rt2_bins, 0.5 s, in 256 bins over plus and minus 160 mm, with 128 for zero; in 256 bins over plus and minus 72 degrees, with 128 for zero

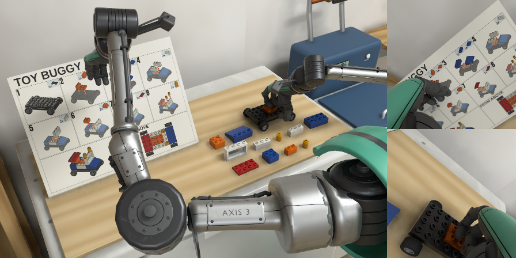R 563 -49 44, 2 0 -100, 100 1 2, 25, tips 17 19 106, 17 74 106, 6 43 74, -10 40 66, -22 39 59. L 540 407 285, 0 0 -100, -100 0 0, 96, tips 15 12 123, 21 -106 124, 4 -106 125, -13 -107 122, -28 -104 102. Base. Camera -209 610 759, 71 -36 -61, -47 -88 -3

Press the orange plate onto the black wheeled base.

0 128 123 132 128 128 128 188 128 128 128 127 129 130 128 128 128 128 128 128 128 128 128 128 128 128 128 128 128 0 128 128 128 128 128 128 128 128 128 128 128 128 128 128 128 128 128 128
